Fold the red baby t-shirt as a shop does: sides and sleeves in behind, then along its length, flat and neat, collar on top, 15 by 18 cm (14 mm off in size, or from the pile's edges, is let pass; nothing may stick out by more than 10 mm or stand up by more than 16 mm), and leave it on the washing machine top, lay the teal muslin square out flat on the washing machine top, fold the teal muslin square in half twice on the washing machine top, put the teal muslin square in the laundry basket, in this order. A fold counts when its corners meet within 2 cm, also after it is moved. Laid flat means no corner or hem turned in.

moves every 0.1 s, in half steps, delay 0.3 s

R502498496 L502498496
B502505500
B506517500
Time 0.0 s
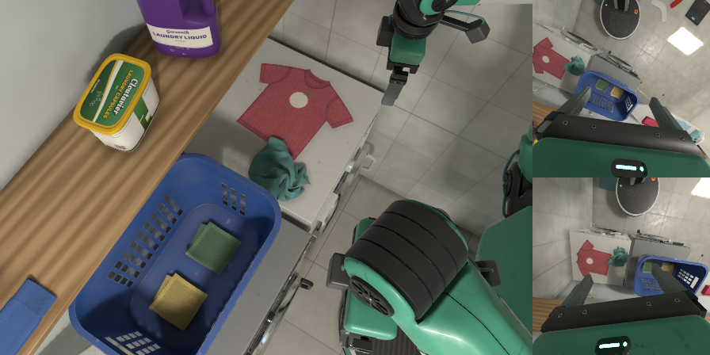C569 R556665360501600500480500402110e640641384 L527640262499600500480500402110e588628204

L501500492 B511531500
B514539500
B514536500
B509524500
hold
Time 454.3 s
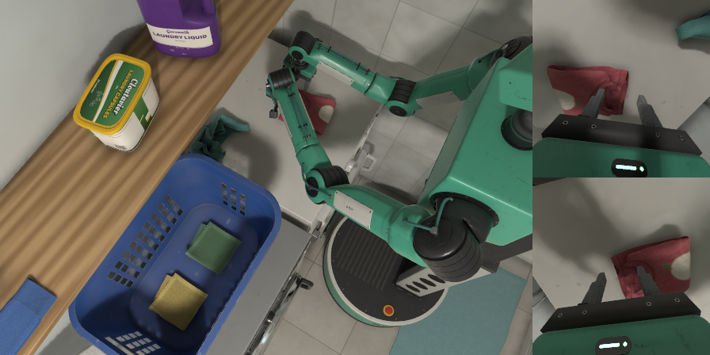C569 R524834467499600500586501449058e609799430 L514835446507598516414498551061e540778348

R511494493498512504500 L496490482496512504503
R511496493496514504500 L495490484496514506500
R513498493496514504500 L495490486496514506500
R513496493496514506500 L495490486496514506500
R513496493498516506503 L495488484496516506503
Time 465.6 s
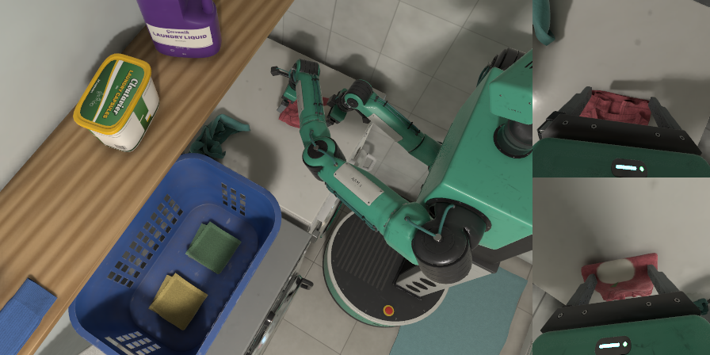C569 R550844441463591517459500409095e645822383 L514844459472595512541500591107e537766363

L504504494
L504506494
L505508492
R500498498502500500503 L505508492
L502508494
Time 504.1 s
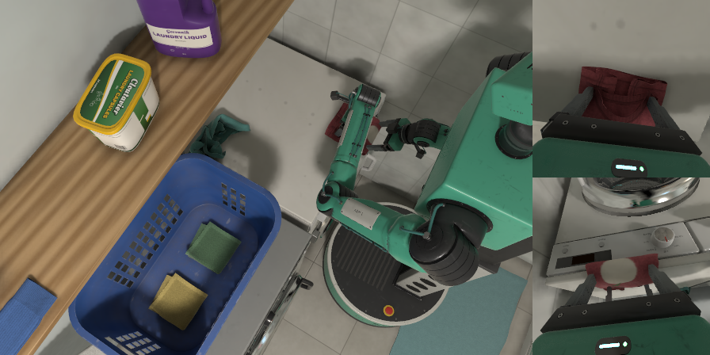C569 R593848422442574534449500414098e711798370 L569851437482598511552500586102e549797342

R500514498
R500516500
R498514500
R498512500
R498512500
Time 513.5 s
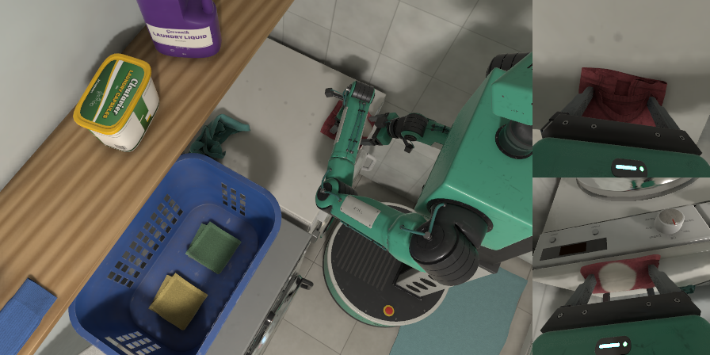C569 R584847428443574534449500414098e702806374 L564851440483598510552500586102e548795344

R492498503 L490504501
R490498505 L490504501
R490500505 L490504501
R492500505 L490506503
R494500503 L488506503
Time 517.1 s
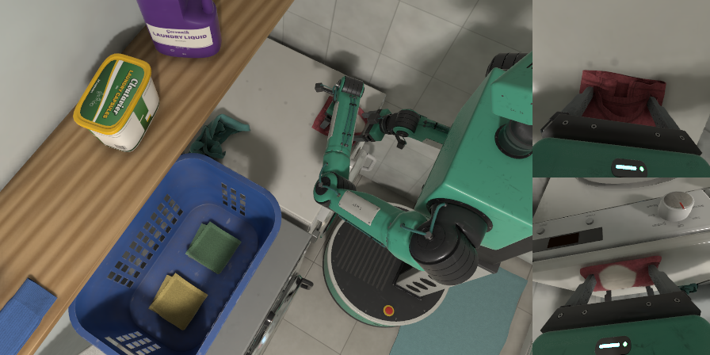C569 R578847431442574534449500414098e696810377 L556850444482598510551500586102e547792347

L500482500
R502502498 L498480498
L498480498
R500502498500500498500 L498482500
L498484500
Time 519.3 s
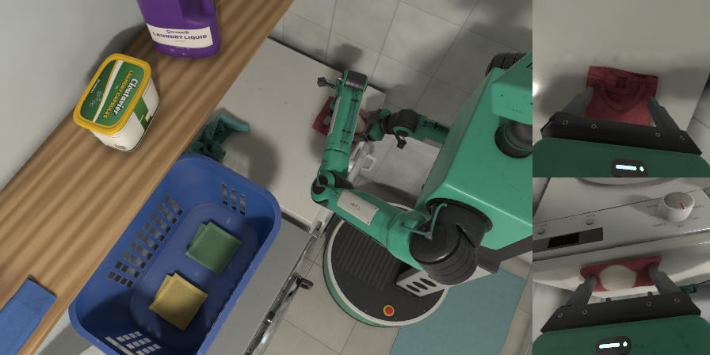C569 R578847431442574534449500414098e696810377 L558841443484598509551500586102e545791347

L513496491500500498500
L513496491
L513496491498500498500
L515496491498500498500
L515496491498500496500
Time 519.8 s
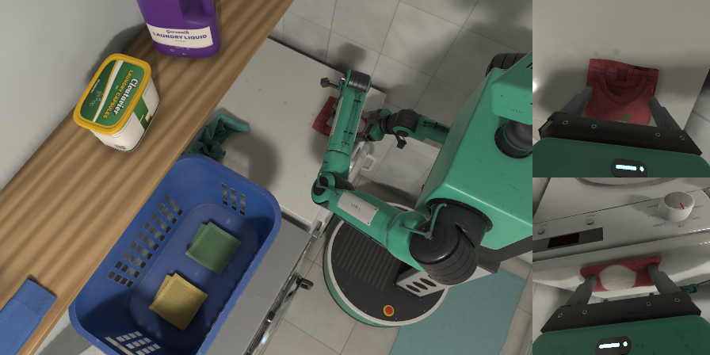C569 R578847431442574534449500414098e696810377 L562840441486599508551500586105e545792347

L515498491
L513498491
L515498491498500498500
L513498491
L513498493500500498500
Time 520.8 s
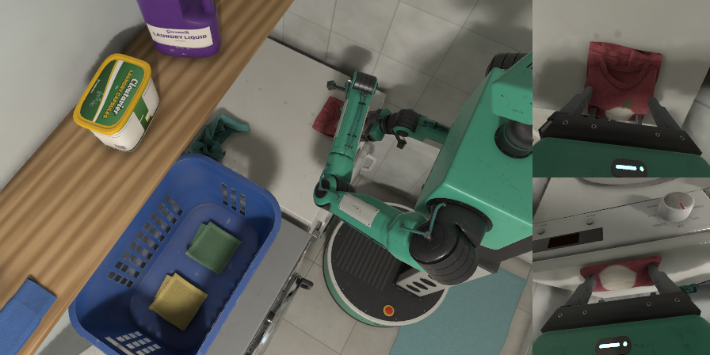C569 R578847431442574534449500414098e696810378 L568840438489599506551500586105e547794345

L506514495
L502512496
L498512500
L494512501
L492512503
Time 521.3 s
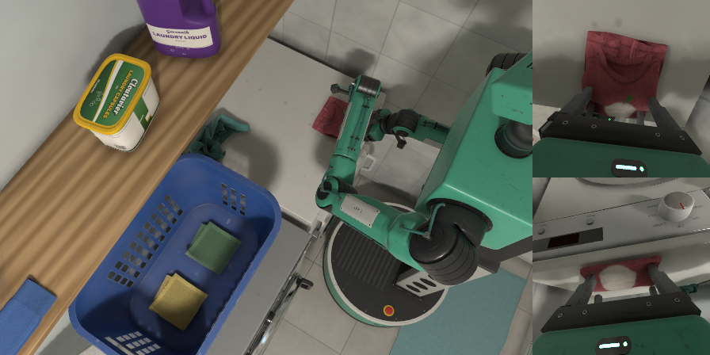C569 R578847431442574534449500414098e696810378 L571843437490599506551500586105e549795345

L490510505
L490506505
L490504503
L490504503
L490504505
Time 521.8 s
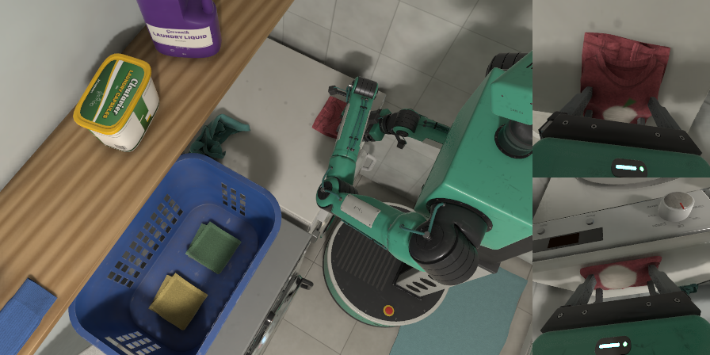C569 R578847431442574534449500414098e696810377 L569846438490599506551500586105e549795345

L490504505
L490502503
L490502501
L490502503
L490502503
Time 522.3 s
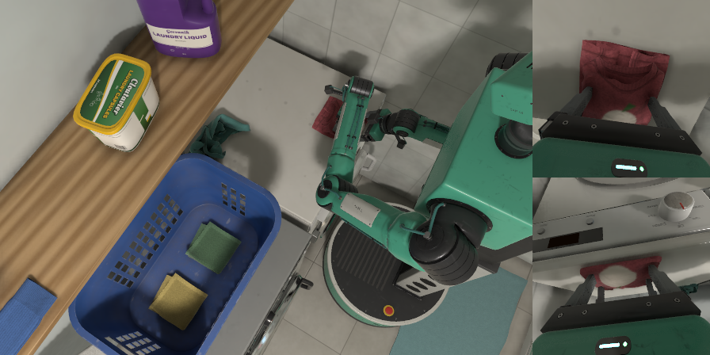C569 R578847431442574534449500414098e696810377 L567848440490599506551500586105e548794346

L492500503
L492500503
L492498501
hold
hold
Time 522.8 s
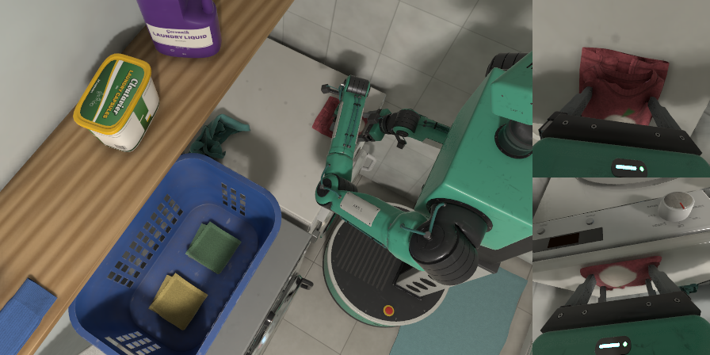C569 R578847431442574534449500414098e696810378 L564848441490599506551500586105e548793347

L500500500
hold
hold
hold
L500492498
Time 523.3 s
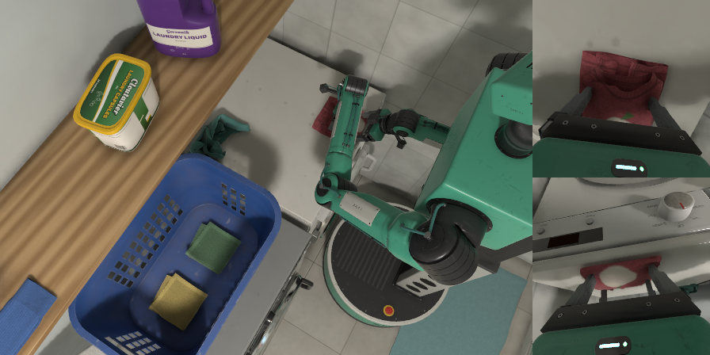C569 R578847431442574534449500414098e696810377 L563848441490599506551500586105e548793347

L500488498
L500484498500500498500
L498482498
L498482500
L498486500500502498500
L498490500498502498500
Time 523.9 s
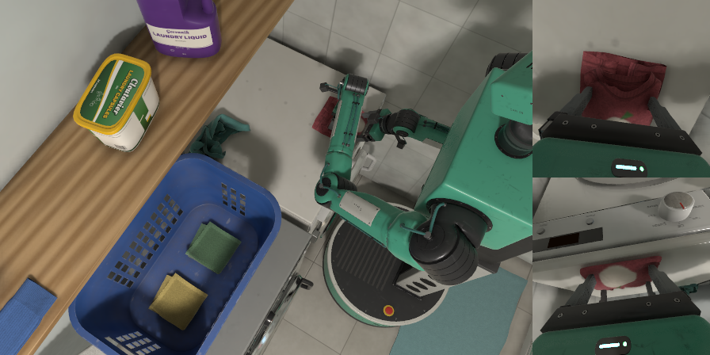C569 R578847431442574534449500414098e696810377 L563846441490599506551500586105e547792347

L494494500498500498500
L492498503498500498500
L490498505498500496500
L488498505
L486498505500500498500
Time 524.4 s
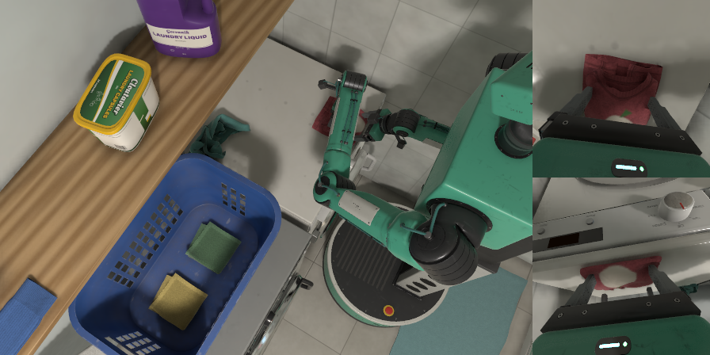C569 R578847431442574534449500414098e696810377 L562844442492600505551500586105e546791348

L485500507498500498500
L485500507498500498500
L488500505
L488500503500500498500
hold
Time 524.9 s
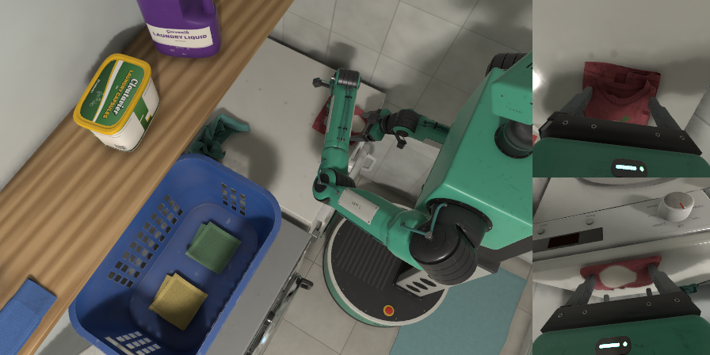C569 R578847431442574534449500414098e696810377 L558844445495600503552500586105e546789351

L498498500
hold
hold
hold
L500500496
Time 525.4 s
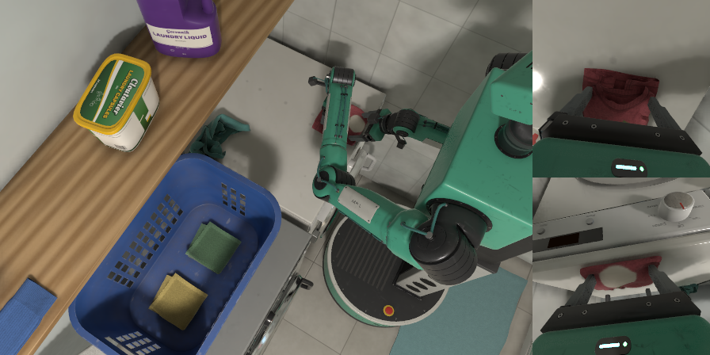C569 R578847431442574534449500414098e696810377 L556844445496600503552500586105e546788351

L500502496
L502504496
L502506498
L502506498
L502506496
L502506496
L500508498500498502500
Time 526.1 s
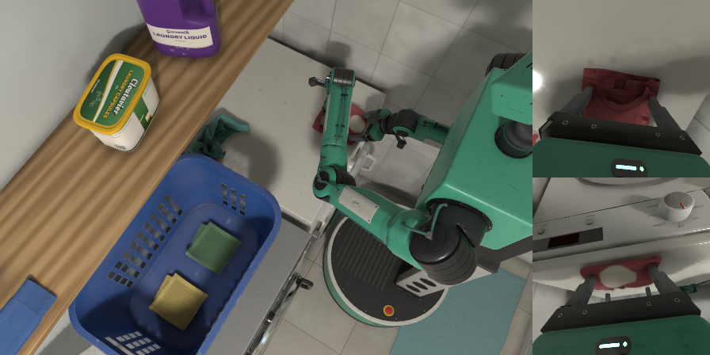C569 R578847431442574534449500414098e696810377 L556846445496600503551500586105e546789351

L500506498
L500506498
L500508498
L498510498
L498506500
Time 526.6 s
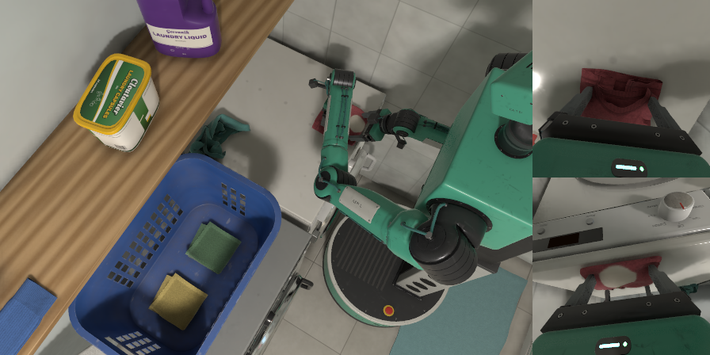C569 R578847431442574534449500414098e696810377 L556848445495600503551500586105e547789351

L496502500
L496500502
L494500501
L494498501e491488507
L494498501e485484507
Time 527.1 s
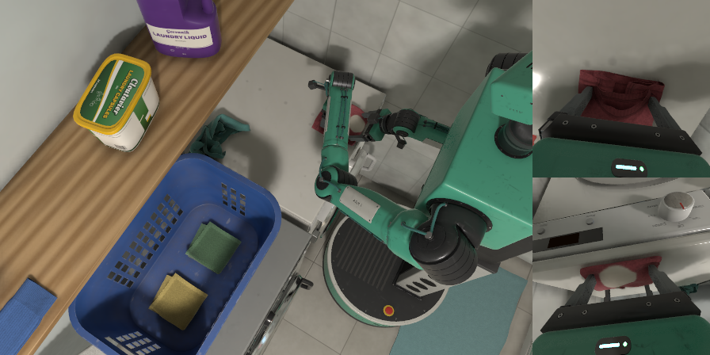C569 R578847431442574534449500414098e696810377 L556850446495600503551500586105e547789351

L494498501
L494498501
L494498501
L494498501
hold
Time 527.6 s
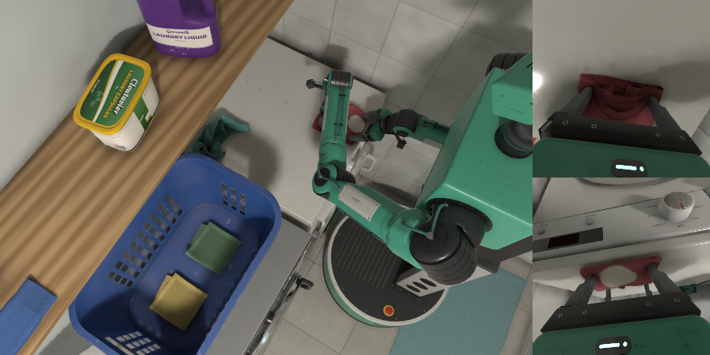C569 R578847431442574534449500414098e696810377 L554850446495600503551500586105e546786353

hold
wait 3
L500496498
L500492498
L500488498
L502488498
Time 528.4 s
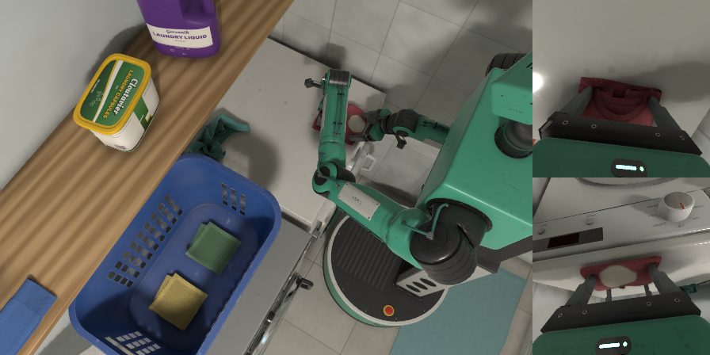C569 R578847431442574534449500414098e696810377 L553850447495600503551500586105e546786353

L502488498500500498500
L500490498
L500490498
L502492498
L502494498500502500500
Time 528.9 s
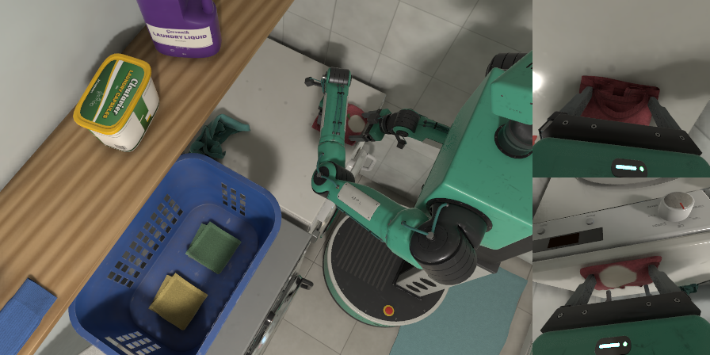C569 R578847431442574534449500414098e696810377 L553847447496600503551500586105e545786353

L502496498
L506496495
L511498493
L513498491
L515498489
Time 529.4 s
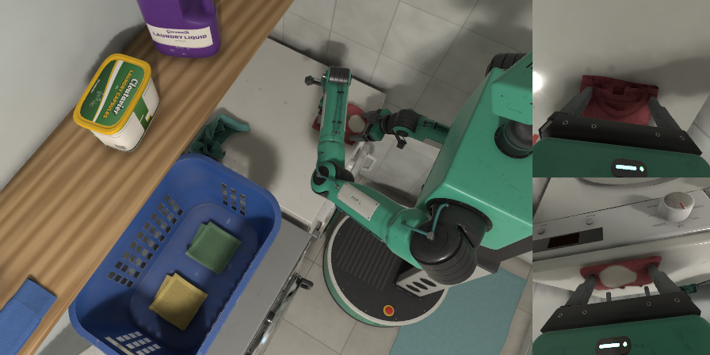C569 R578847431442574534449500414098e696810377 L554846447496600503552500586105e545785353

L513498491
L511500493
L506502495
L502504496
L500506498
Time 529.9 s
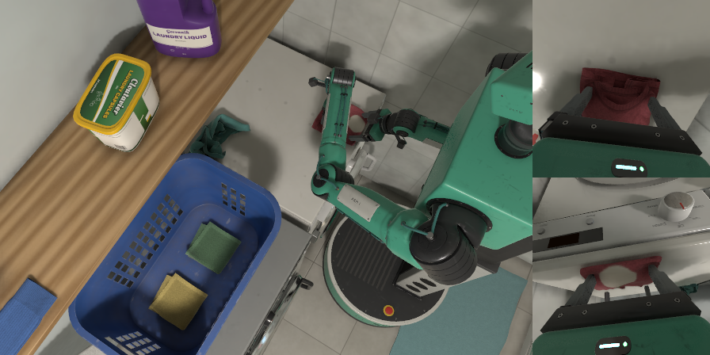C569 R578847431442574534449500414098e696810377 L557846445496600503552500586105e545787352

L500510498
L500512498
L498510498
L496506500
L496504502
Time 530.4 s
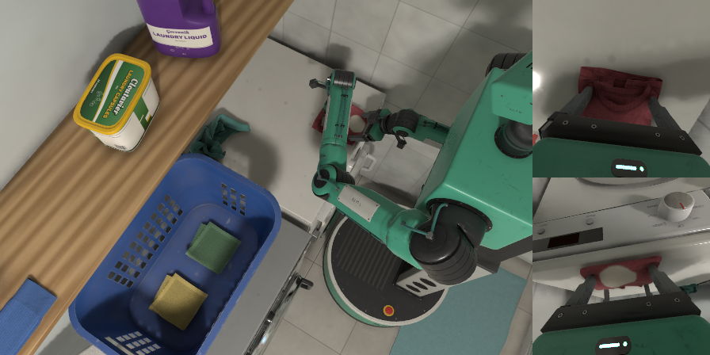C569 R578847431442574534449500414098e696810377 L557849445496600503552500586105e546788351

L494502503
L492500503
L492498503
L494498501
L494500501
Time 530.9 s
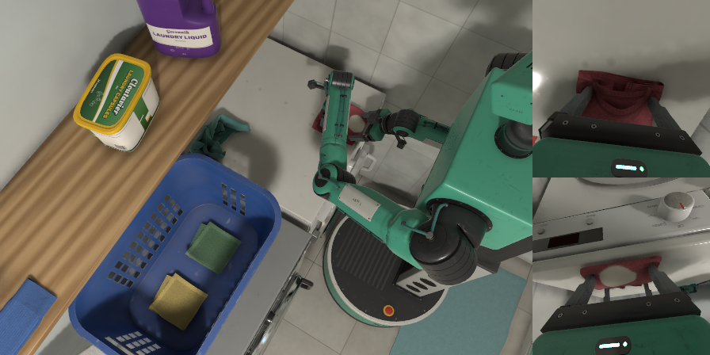C569 R578847431442574534449500414098e696810377 L555850446496600503552500586105e546787352

L494500501
L494498501
L496498500
hold
hold
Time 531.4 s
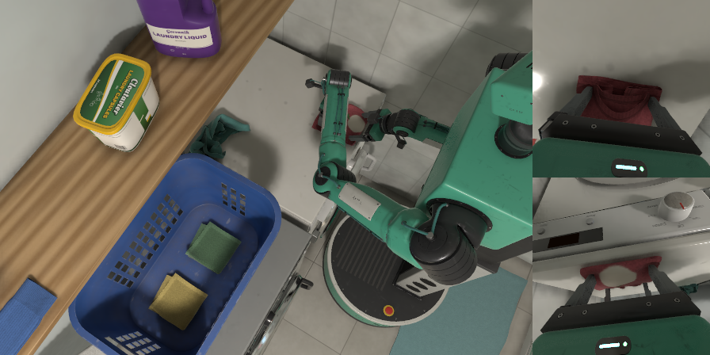C569 R578847431442574534449500414098e696810377 L554850447496600502552500586105e546786353

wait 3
R500496498
R502490496 L498500498
R502482496
R502478496
R502474496 L500500498502498502500
R502474496500500498500
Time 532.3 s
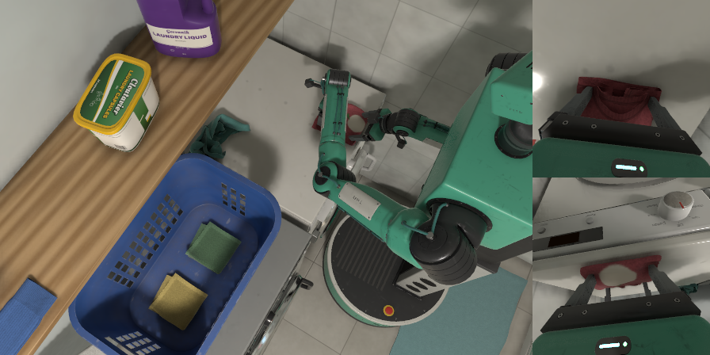C569 R578845431443575534449500414098e696810377 L553850447496600502552500586105e546786353

R502472496498500496500
R502472496499500494500 L500498498
R502472496497500494500
R502472496497500494500
R502474494497500494500
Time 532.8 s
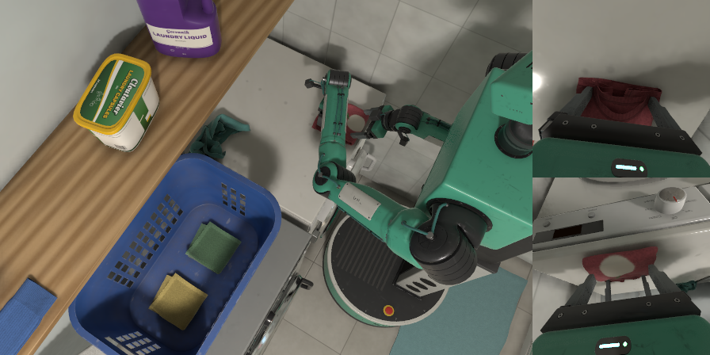C569 R579840431444576534449500414098e695811377 L553850447495600503551500586105e546786353

R504478494497500494500
R504480496496500496500
R502482496498500496500
hold
hold
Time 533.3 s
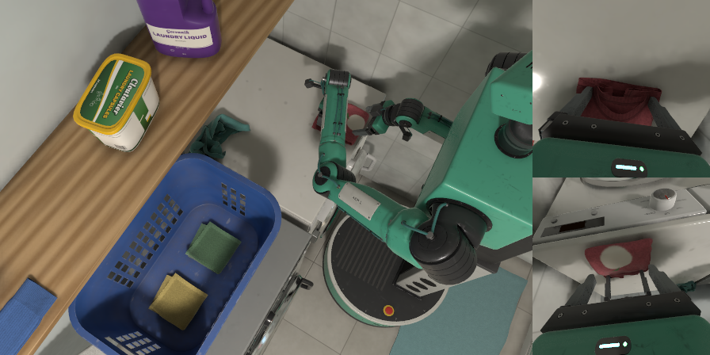C569 R580833430449580531449500414098e691813379 L553850447495600503551500586105e546786353

R502498498
hold
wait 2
R504498496 L500488498
R506496495502500502500 L500476498
R509496491501500506500 L502468498500500498500
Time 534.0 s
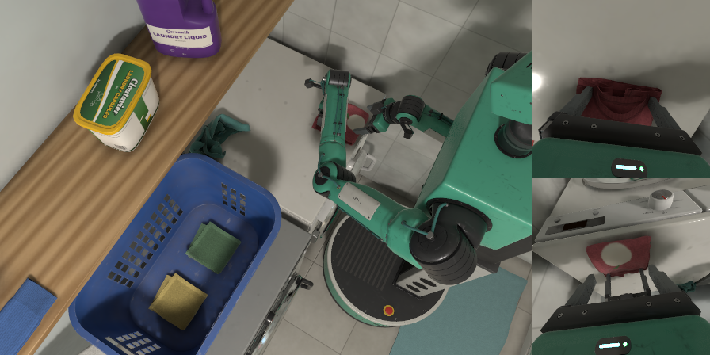C569 R580832430450581530449501414098e690813379 L553850447495600503551500586105e546786353

R511496491501500506503 L502464496
R513496491504500504500 L504460496502502504500
R513496491504500504500 L506458495503502508503
R511496489 L511458491505500508500
R511494491502500504503 L513456489505498510500
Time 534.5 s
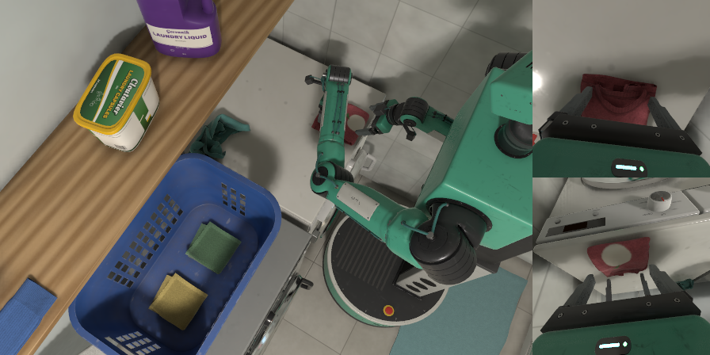C569 R583831429447579532449500414101e695811377 L554843447495600503551500586105e544785353

R511494491 L517458487507500511500
R513496491502500502500 L521458486507500511500
R511498491502500502500 L523462484505500508500
R509498493502500504503 L525464484505500508500
R509498493502500504500 L526466482505500508500
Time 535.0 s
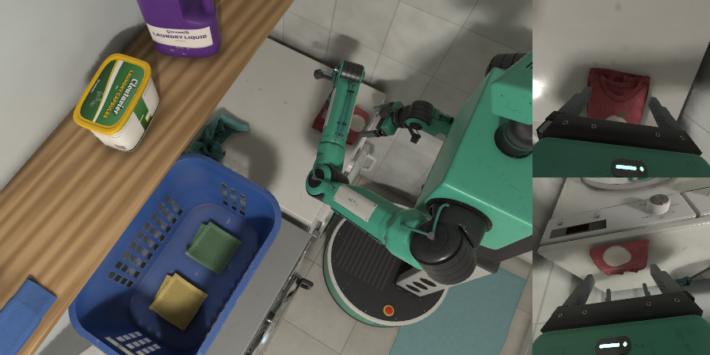C569 R585830427445577533449500414104e700807374 L557832445485599509551500586108e540785350

R508498495502500502500 L528468482503500508500
R506498495502500502500 L525474484503500508500
R504498494502500502500 L521480486503500506500
L511488491
hold
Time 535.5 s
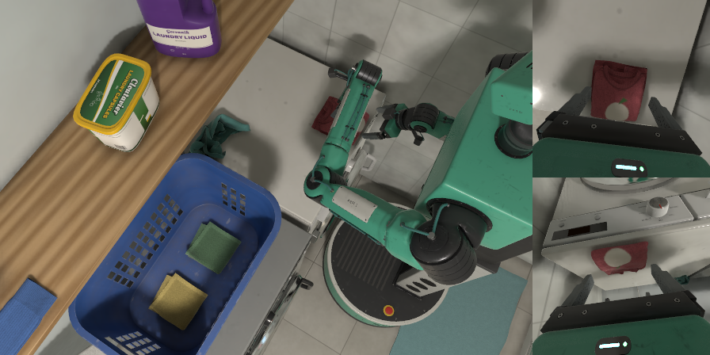C569 R587830426443575534449500414107e704804373 L564824441478597513551500586108e539785349

hold
hold
hold
R498498500 L498502498
R496498502500500498495 L492508501498500498500
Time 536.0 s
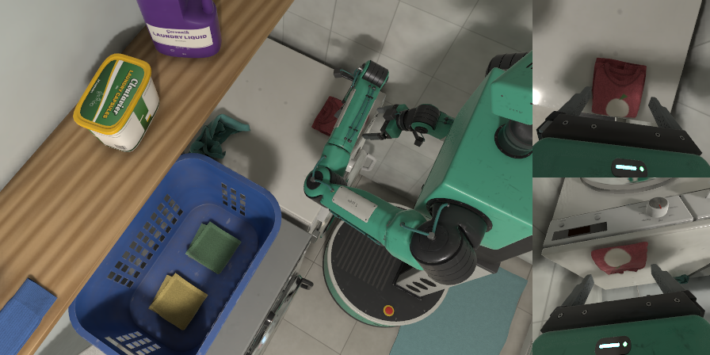C569 R588830426443574534449500414107e705804372 L565823440477596514551500586108e539785349

R492500503 L488512503496500496500
R490500503498500496491 L486512505499500494500
R492500503 L486512505499500494500
R492500503498500498495 L486514505496500496500
R492502503498500496500 L486516505496500496500
R492504505498500496495 L486518505499500494500
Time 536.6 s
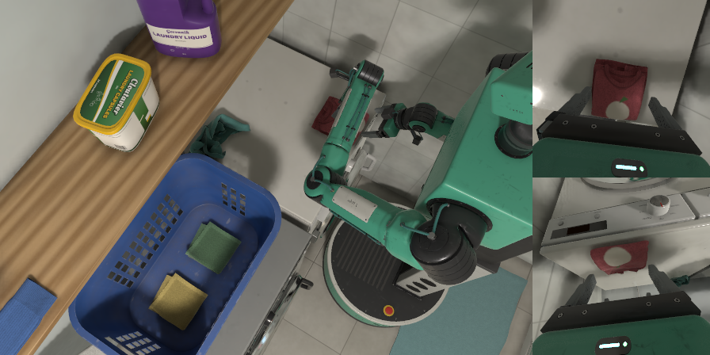C569 R586830427444576533449500414098e701807374 L562825442480597512551500586108e539785349

R490504505498500496500 L486520505497500494500
R490506503498500496495 L484522505497500494500
R490506503496500496500 L486520505497500494500
R492508503496500496495 L488522503497500494500
R492508503498500496500 L490522503497500494500
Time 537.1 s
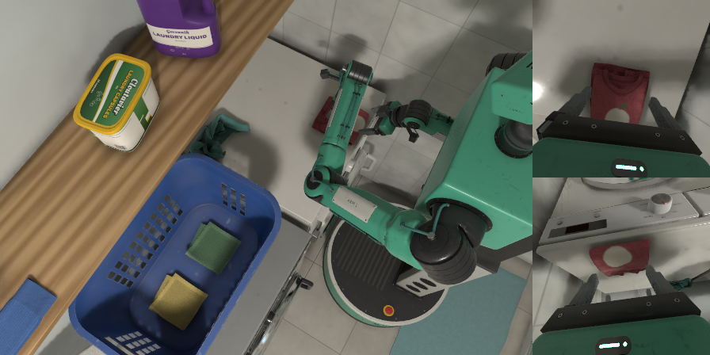C569 R583832429447579532449500414083e696810377 L558831444486599508551500586108e540785350

R494508501498500496494 L490524501497500494500
R494510501498500496500 L492524499497500492500
R494510501498500496497 L496524500497500492500
R494510501498500496500 L496522502
R496512502 L498522500498500498500
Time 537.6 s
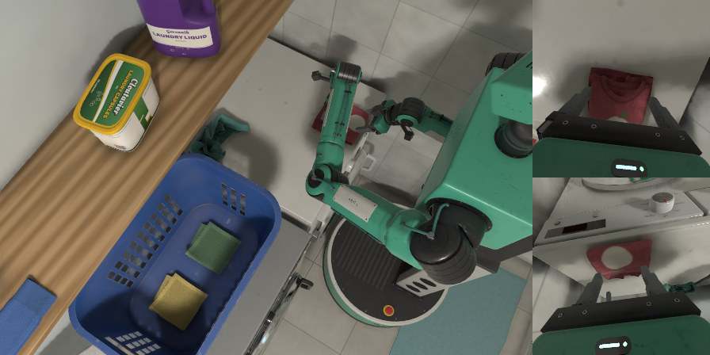C569 R581834430450581530449500414072e691813379 L555837445491599505551500586108e541785351

R496516500498500498500 L498522500498500498500
R498518500500500500497 L500520498
R498520500500500500500 L498520498
R498522500 L498520498
R498522498 L500518498
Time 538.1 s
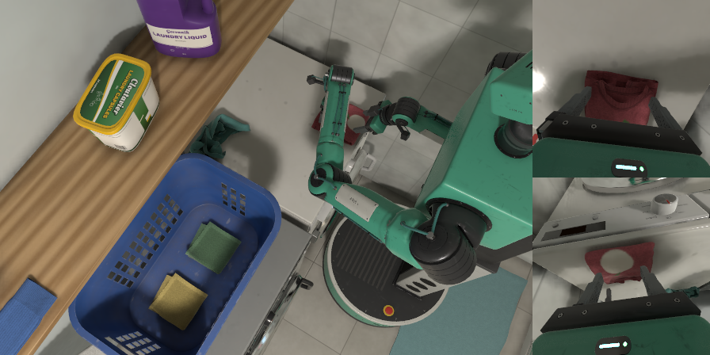C569 R579838431452583529449500414066e689814380 L554844446495600502551500586108e543786352

R498520498 L500516498
R500518498 L500514498
R500514498500500500497 L500512498
R500508498 L502506496500500500497
L500500496500500500496
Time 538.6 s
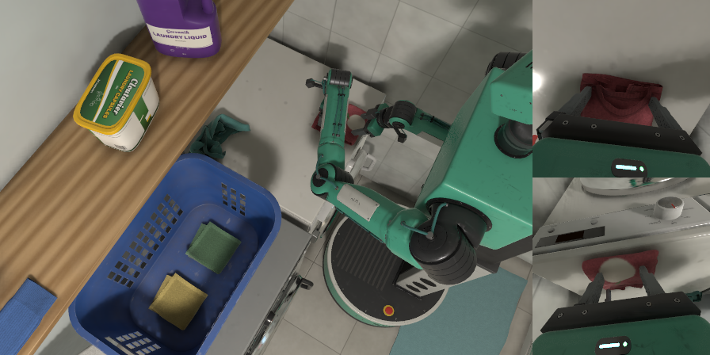C569 R578844431452583529449500414066e690814380 L554849446495600502551500586108e545787352

hold
L500498498500500500503
hold
hold
hold
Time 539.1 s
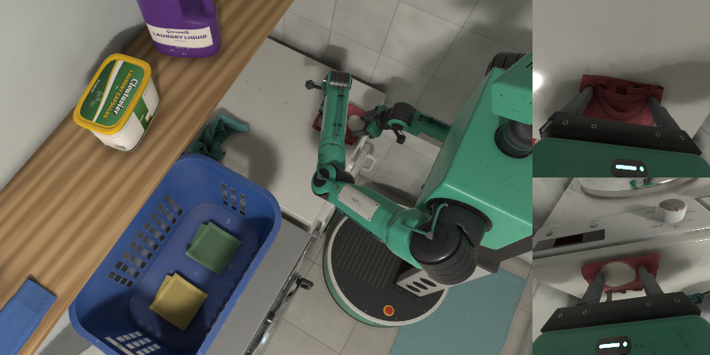C569 R578846431452583529449500414063e690814380 L554850446495600502551500586107e545787352

R500500498 L500500498
L500502498502500500500
R500502498 L500504498
R502502498 L500504498
hold
R500500498
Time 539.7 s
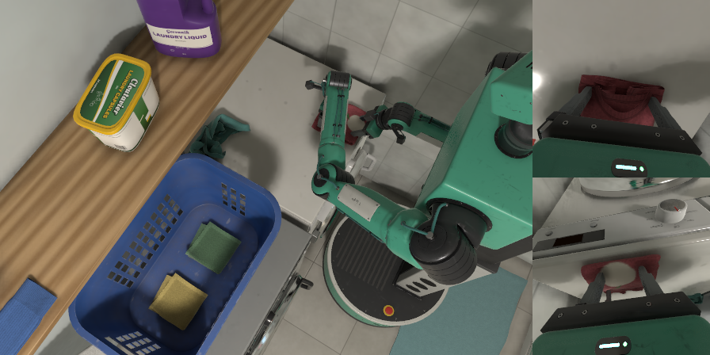C569 R578846431452583529449500414063e690814380 L554851446496600503551500586107e545787352

L498502500
R500500498 L496502500
L496502500
L496502500
L494502501
R500500498 L492502501
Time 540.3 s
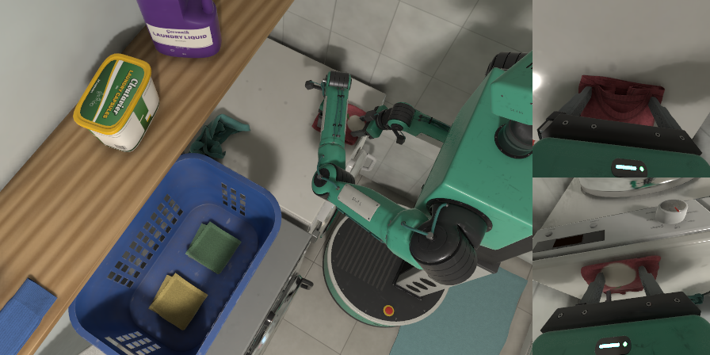C569 R578847431452583529449500414063e690814380 L554851446496600503551500586107e545787352

L492502501
L494502501
L494502501
L492502501
L492502501
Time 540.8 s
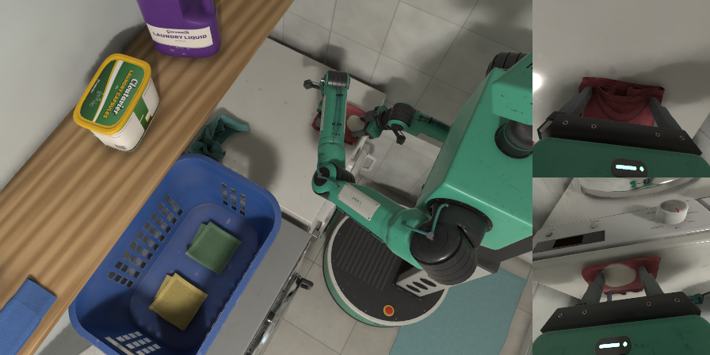C569 R578847431452583529449500414063e690814380 L552851447496600503551500586107e545786353

L494502501
hold
hold
hold
hold
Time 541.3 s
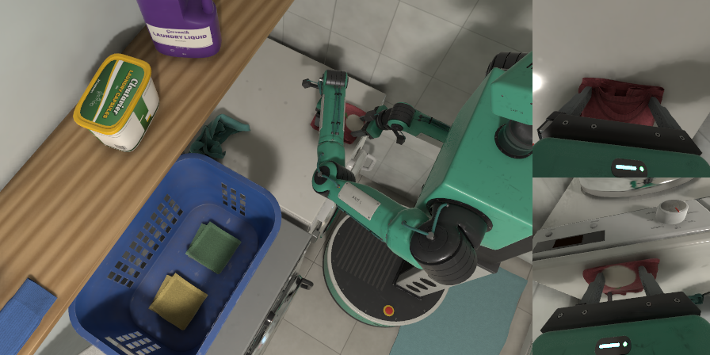C569 R578847431452583529449500414063e690814380 L551851448496600503551500586107e545785354

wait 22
L496502498
L494502500
L492502499
R500500498 L492502499
L492502499
L492502501
L492502501
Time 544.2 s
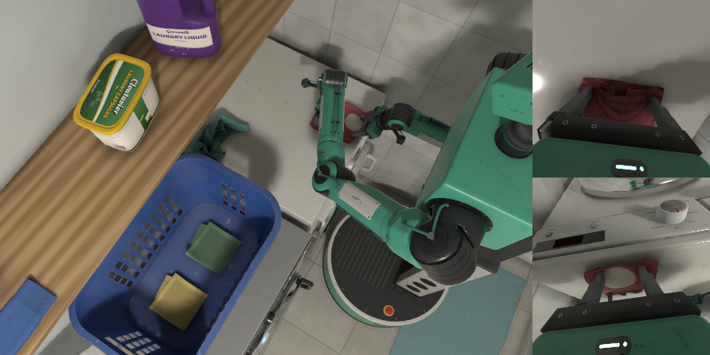C569 R578847431452583529449500414063e690814380 L550851448496600503551500586107e545785354

L492502501
R500500498 L492502501
L492502501
R500500498500502502500 L492504499
L492504499
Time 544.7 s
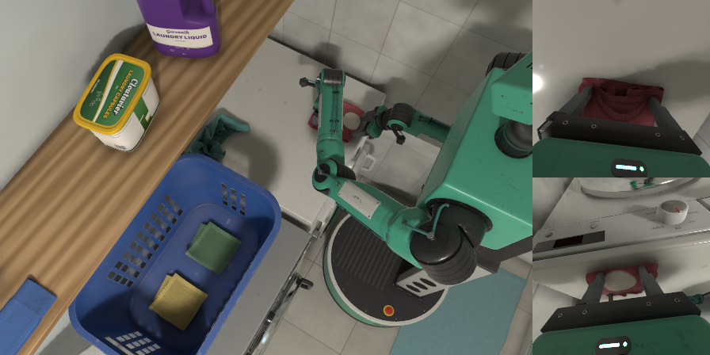C569 R578847431452583529449500414063e690814380 L549851449496600503551500586107e545784355

L494502500
L496502500e496490506
hold
hold
hold
